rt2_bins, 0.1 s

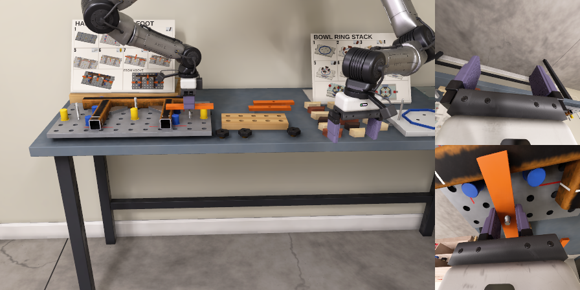R -96 -283 88, 0 0 -100, -99 16 0, 30. L 446 49 179, 0 0 -100, 0 -100 0, 94. Base. Camera 1278 -462 593, -88 18 -44, 20 98 0

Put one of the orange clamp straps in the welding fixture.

0 128 128 128 128 128 128 141 128 128 128 128 128 128 0 128 128 128
